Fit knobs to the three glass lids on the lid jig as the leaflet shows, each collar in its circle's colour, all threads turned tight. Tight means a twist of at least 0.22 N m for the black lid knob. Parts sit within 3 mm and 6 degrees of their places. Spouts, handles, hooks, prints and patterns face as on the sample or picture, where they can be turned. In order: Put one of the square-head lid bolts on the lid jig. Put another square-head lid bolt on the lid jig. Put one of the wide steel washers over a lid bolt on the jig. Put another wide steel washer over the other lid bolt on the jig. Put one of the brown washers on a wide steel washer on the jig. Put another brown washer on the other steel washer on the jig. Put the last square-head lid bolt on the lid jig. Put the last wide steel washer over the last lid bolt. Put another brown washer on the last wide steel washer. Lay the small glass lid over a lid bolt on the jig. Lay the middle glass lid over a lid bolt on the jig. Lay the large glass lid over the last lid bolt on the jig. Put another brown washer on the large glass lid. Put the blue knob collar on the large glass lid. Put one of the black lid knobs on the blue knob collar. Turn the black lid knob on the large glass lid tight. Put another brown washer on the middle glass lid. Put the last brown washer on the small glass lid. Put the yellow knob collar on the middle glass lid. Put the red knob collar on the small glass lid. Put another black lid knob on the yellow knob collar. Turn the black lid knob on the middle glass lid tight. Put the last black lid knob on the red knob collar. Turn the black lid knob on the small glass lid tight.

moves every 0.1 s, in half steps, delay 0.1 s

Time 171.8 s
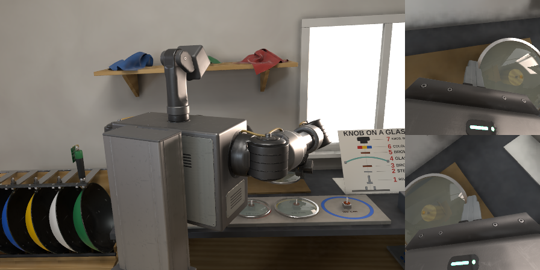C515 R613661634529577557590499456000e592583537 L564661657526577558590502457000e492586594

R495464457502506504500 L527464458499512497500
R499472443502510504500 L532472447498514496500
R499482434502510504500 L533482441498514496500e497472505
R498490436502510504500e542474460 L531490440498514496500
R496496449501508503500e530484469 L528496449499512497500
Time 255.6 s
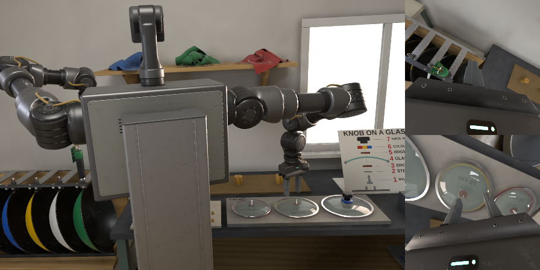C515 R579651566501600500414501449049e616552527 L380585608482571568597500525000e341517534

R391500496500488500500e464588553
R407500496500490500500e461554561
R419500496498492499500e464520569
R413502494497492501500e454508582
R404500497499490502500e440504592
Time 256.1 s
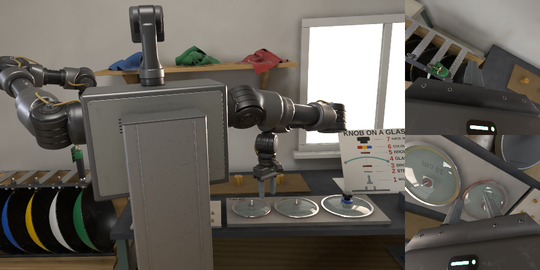C515 R555652565501600500419501442049e608569540 L380585608482571568597500525000e341517534

R395500496500490500500e424504604
R386500492500488500500e405500613
R380500494500488500500e386494616
R377500492500488500500e371494612
R377500492498488499500e356482605
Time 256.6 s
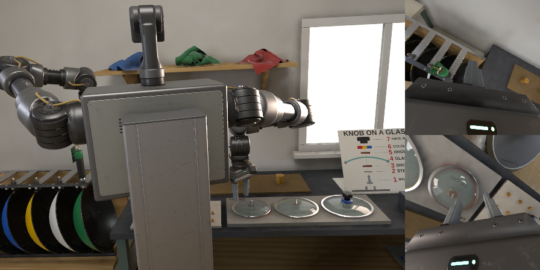C515 R527652564500600501425501434049e588570566 L380585608482571568597500525000e341517534

R377500492497488501500e348470591
R378498495499488502500e343458576
R379500493500488500500e339454563
R377500492500488500500e334448548
R377500492500488500500e344464528
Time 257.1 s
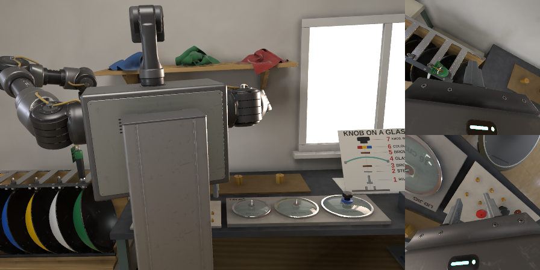C515 R497652563501600500432501427049e550562588 L380585608482571568597500525000e341517534

R378500495500488500500e361484510
R379504493499486502500
R381510492499488502500
R386520492499488502500
R394528495500490500500
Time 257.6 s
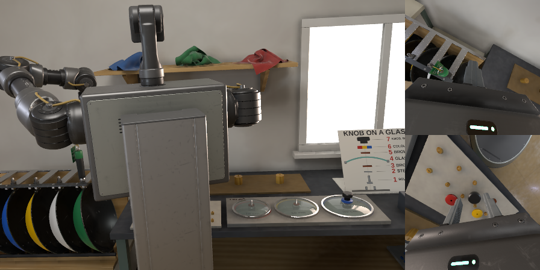C515 R467653561501600500440500420049e516558591 L380585608482571568597500525000e341517534

R410532495500490500500
R430530496502492501500e438520479
R451528496e456518483
R469520498501498503500e472512488
R487510499
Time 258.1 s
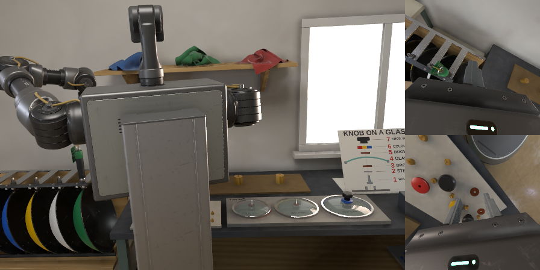C515 R448661560501600500445501416049e496564586 L380585608482571568597500525000e341517534

R497502501
hold
hold
R504518498500500500488
R505536496500498500500
R504546498
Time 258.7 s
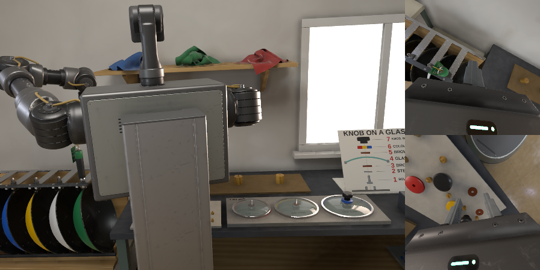C515 R447664560500600500445500416049e495566585 L380585608482571568597500525000e341517534

R500544500
R500534500
R501524498
R500510500
hold
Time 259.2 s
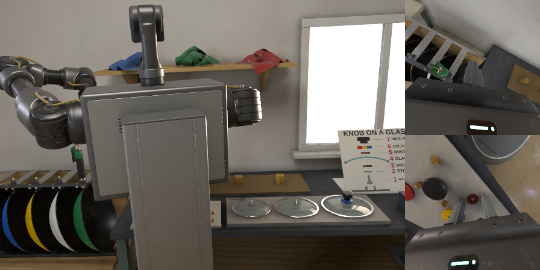C515 R448672560500600500446500416037e495573583 L380585608482571568597500525000e341517534

hold
hold
R501502498500500500484
hold
hold
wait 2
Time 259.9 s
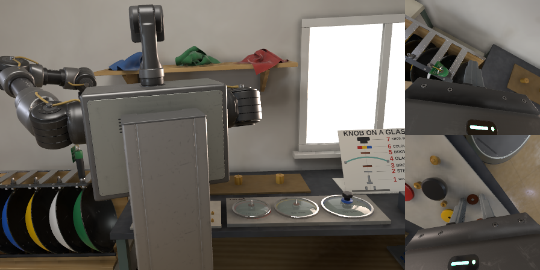C515 R448672560500600500446500416025e495573583 L380585608482571568597500525000e341517534

hold
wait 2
R500488500
R500472500
R500450500
R502436501e497448512
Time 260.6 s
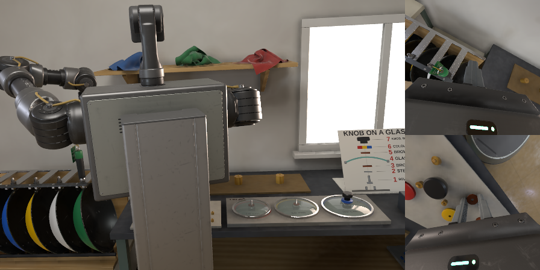C515 R448669560500600500446500416025e496570584 L380585608482571568597500525000e341517534

R515428502
R531428502
R554440504
R570456507
R593474509
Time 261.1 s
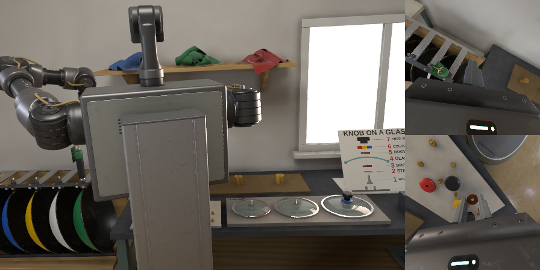C515 R453654560500600500446500416025e501559588 L380585608483571568597500525000e341517534

R609490509
R618498510e608490513
R621500512
R621500512
R622500510
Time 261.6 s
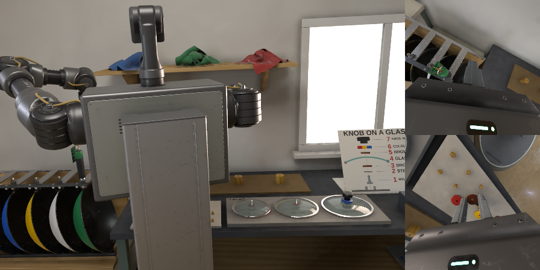C515 R479650563500600500446500416025e526556592 L380585608483571568597500524000e341517534

R620500509
R618500510
R618500510e634490459
R619500511e637486446
R619500511
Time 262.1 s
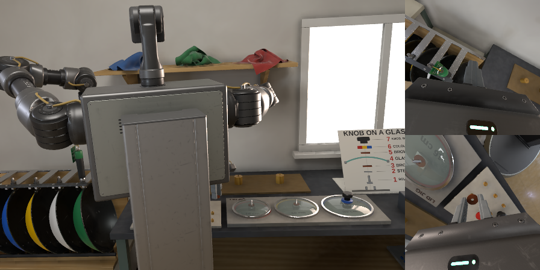C515 R509650565500600500446500416025e560555586 L380585608483571568597500524000e341517534

R621500512
R619500511
R619498511
R618498510
R619500511
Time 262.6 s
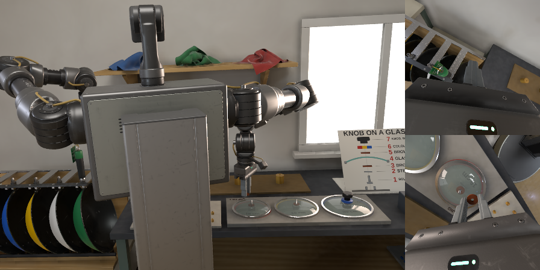C515 R539650568500600500446500416025e593552565 L380585608482571568597500524000e341517534

R619504511
R619508511
R617514511
R612520511
R597524509
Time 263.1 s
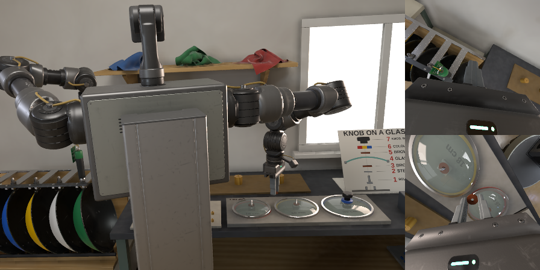C515 R568652570500600500446500416025e611551540 L380585608483571568597500524000e341517534

R582526507
R560524505
R542518504
R522510502
hold
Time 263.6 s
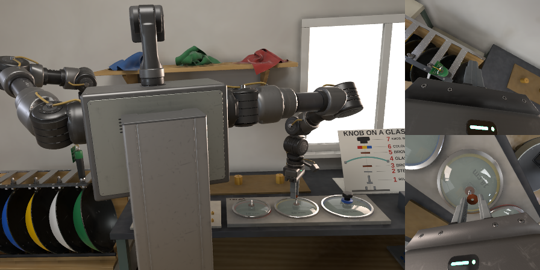C515 R587657572500600500446500416025e615552531 L380585608482571568597500524000e341517534

hold
hold
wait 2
R499504502
R499508502
R499510502
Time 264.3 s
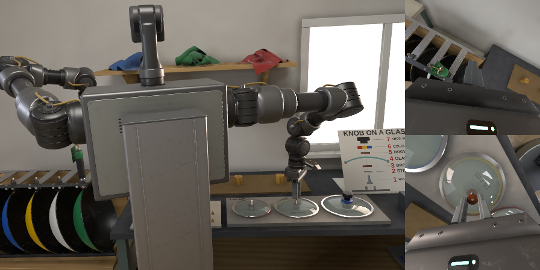C515 R588658572500600500446500416025e615552531 L380585608482571568597500525000e341517534

R500510500
R500510500
R500512500
R500510500
R500510500
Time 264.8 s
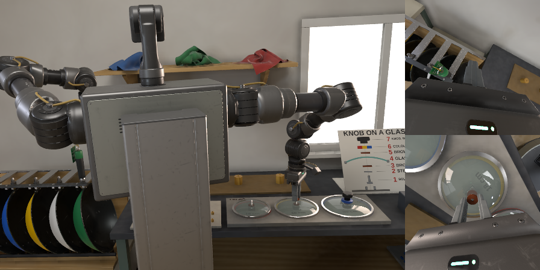C515 R588661572500600500446500416025e614553533 L380585608482571568597500525000e341517534

R500510500
R500512500
R500510500
R500510500
hold
